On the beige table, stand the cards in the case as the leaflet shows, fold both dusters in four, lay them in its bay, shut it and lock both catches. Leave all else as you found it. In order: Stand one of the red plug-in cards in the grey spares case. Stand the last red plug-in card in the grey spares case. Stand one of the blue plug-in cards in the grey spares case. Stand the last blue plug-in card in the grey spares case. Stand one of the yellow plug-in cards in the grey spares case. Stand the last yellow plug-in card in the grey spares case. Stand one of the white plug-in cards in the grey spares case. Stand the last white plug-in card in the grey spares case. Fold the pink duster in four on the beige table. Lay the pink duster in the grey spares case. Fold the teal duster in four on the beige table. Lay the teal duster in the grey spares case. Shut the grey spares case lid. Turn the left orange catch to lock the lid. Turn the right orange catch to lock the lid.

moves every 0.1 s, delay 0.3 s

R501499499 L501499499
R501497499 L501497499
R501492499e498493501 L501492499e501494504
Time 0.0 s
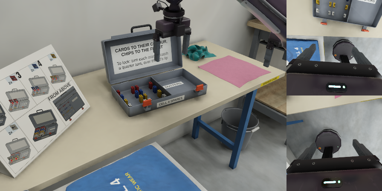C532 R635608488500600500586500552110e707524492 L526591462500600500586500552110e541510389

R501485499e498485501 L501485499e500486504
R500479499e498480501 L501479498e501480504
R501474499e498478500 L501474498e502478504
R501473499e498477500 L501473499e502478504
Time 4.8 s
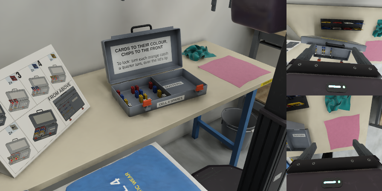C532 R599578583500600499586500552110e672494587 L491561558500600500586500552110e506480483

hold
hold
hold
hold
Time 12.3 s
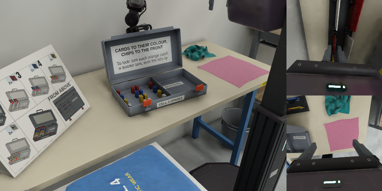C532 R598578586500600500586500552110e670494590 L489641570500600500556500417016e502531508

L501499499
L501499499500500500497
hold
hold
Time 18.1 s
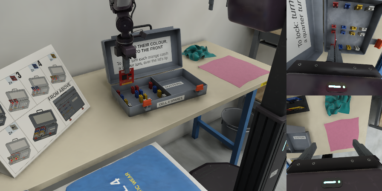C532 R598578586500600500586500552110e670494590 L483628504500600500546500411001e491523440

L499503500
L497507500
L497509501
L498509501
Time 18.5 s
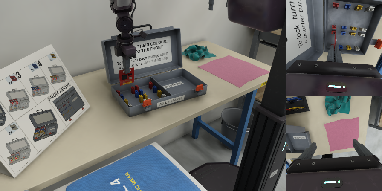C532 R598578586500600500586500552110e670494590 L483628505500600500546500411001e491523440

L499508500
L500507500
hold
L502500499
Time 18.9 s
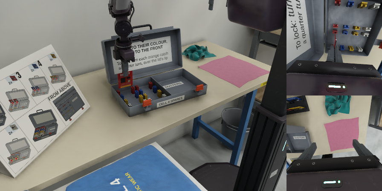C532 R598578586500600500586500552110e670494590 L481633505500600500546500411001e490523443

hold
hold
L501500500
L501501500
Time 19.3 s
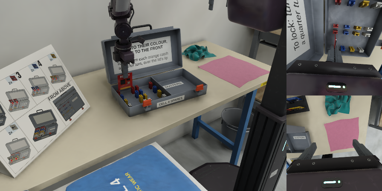C532 R598578586500600500586500552110e670494590 L481634505500600500546500411001e490524443

L502503500
L502504499
L501505499
L501505499
L501506499
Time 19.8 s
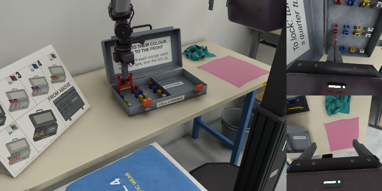C532 R598578586500600500586500552110e670494590 L482635505500600500546500411001e490524444

L502506500
L502506500
L501506499e500506503
L501505499e500505501
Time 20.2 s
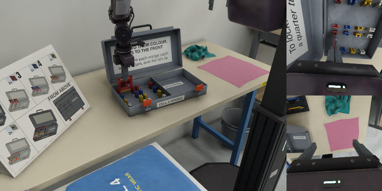C532 R598578586500600500586500552110e670494590 L481638505500600500546500411001e489525445

L501503499
hold
hold
L502499500
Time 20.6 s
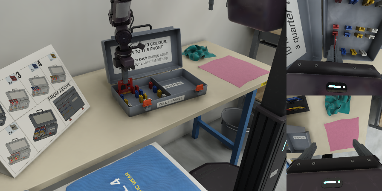C532 R598578586500600500586500552110e670494591 L481641505500600500546500411001e489526446

hold
hold
hold
L501499499500500500521
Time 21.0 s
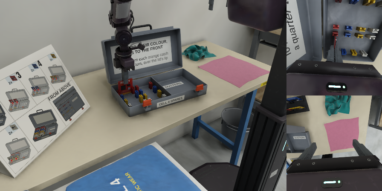C532 R598578586500600500586500552110e670494591 L482641505500600500546500411001e489526446

hold
hold
hold
hold
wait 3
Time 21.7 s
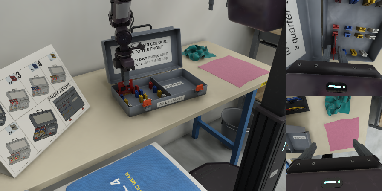C532 R598578586500600500586500552110e670494591 L482641505500600500546500411022e489526446

L501493500
L501487500
L502480500
L505475501
L514469507
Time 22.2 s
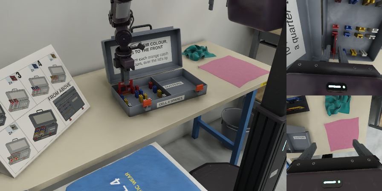C532 R598578586500600500586500552110e670494590 L481639505500600500546500411022e490526445

L523464514
L528463517
L529464517
L529464517500500500500
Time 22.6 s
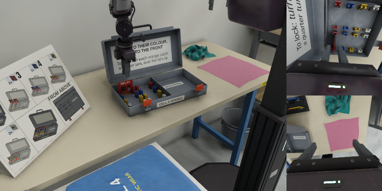C532 R598578586500600500586500552110e670494591 L485628507500600500546500411022e490524442

L529464516e497490516
L529464516e496485519
L529464517e496482523
L529464517e498475526
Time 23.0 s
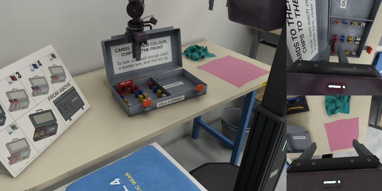C532 R598578586500600500586500552110e670494591 L498612515500600501546501411022e489520446

L529464518500500500503e501468529
L527466519e504464528
L524469520e508461529
L518474525e511463531
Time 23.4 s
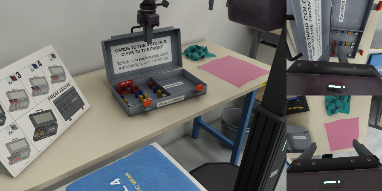C532 R598579586500600500586500552110e670494590 L510596523500600501546501411022e489510456

L511480530499499499503e511471534
L503487536499497499500e511482537
L497493541500497499500e510490538
L494497544500497499500
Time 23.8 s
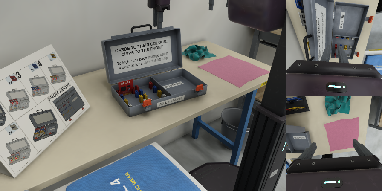C532 R598578586500600500586500552110e670494590 L519583534499600500546500411025e493494469

L492498545499497499500
L491499545499497500500
L491500544500497500500
L492505539500497500500
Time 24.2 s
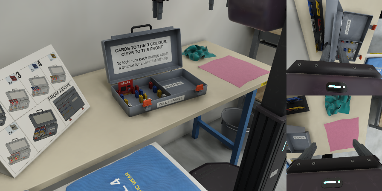C532 R598578586500600500586500552110e670494591 L517580552501600499551498414025e498491487

L492511533500497500500e518508535
L494520525e515512529
L496528518501499500500
L497536509
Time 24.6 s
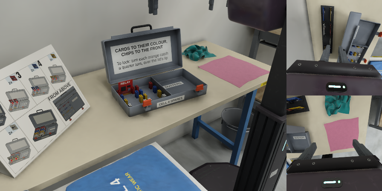C532 R598579586500600500586500552110e670494590 L513582572502600497554496416025e505493503

L498542503
L500546500
L500547499
L501548498
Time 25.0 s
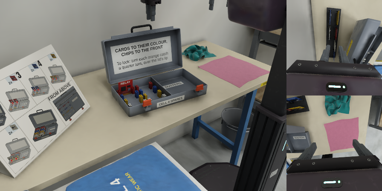C532 R598578586500600500586500552110e670494590 L511596579502600497556496417025e507502510

L501546498
L502538496
L503530493
L505523491
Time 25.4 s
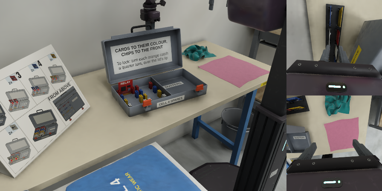C532 R598578586500600500586500552110e670494590 L511618579502600497556496417025e508515514

L506519490
L505514491
L503509493e499511499
L501504496e499510501
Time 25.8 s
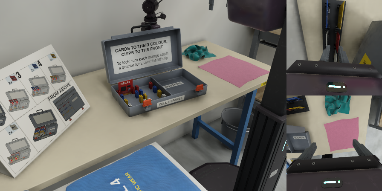C532 R598578586500600500586500552110e670494590 L512631577502600497556497417025e507522514

hold
hold
L501499499
L501500499
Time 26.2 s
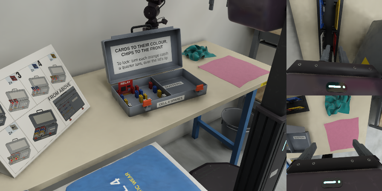C532 R598578586500600500586500552110e670494590 L513634575502600498556497417025e506524513

L501506498
L501512497
L501514498
L501513499
L500508498
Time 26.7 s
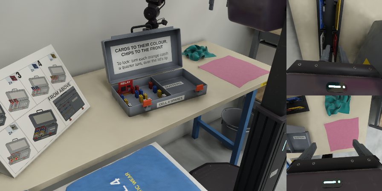C532 R598578586500600500586500552110e670494590 L514637574502600497556497417025e507526514

hold
hold
hold
hold
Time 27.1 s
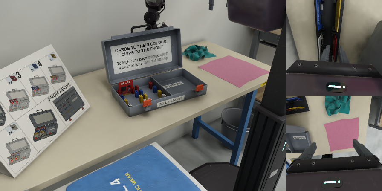C532 R598579586500600499586500552110e670494590 L514641574502600497556497417025e507529514

hold
hold
L500500498
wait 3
L500499498500500500495
hold
hold
L501499499
hold
L501499499500500500495
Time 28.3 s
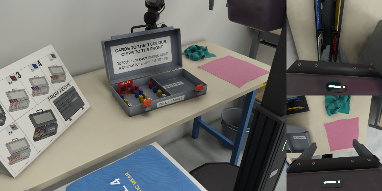C532 R598578586500600500586500552110e670494590 L513641574502600497556497417025e507529514

hold
L500499499500500500495
hold
L500499498500500500497
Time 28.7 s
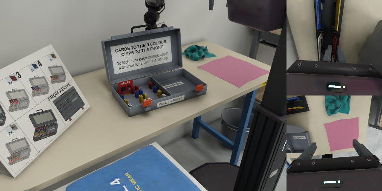C532 R598578586500600500586500552110e670494590 L513641574502600497556497417015e507529514

hold
L500499499500500500497
L501499499
hold
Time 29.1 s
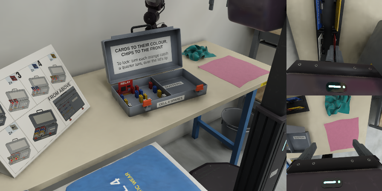C532 R598578586500600500586500552110e670494590 L513641574502600497556497417004e507529514

L501499498500500500500
hold
hold
L501496498
L501491498
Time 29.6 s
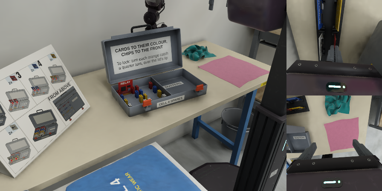C532 R598579586500600499586500552110e670494590 L513641574502600498556497417001e507529514

L501486498
L500482499
L499476502
L497472505
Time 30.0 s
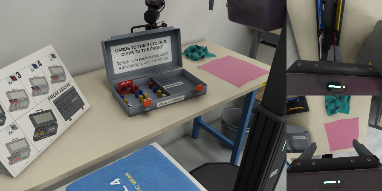C532 R598579586500600499586500552110e670494590 L513638574502600498556497417001e506527513

L496469506
L495467506
L497460504e501478500
L499453502e502474499
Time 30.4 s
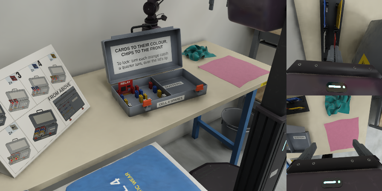C532 R598578586500600500586500552110e670494590 L512627576502600498556497417001e505521512

L500451500e502474497
L500451499
L500450500
L500452499e507473498
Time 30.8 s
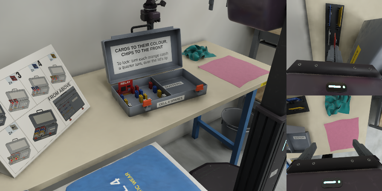C532 R598579586500600499586500552110e670494590 L511607578502600498556497417001e505509510

L501455497e509470497
L504458493e509471495
L508466486500501500500e505474489
L511473478e499480483
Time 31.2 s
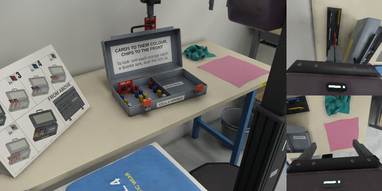C532 R598578586500600499586500552110e670494590 L511586578502600498556497417001e507497507

L514483470500502501500
L518491464501504501500e490489473
L520496459501504500500e491488470
L522499457501504500500e491493470
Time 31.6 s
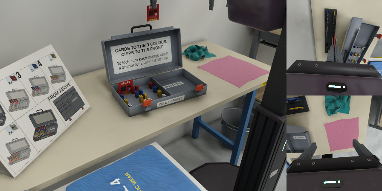C532 R598579586500600499586500552110e670494590 L516574570501600498554498416001e505487498

L521502458501504500500e489500472
L517505459500504500500e489504475
L509510463500503500500e489507477
L501517466500502500500
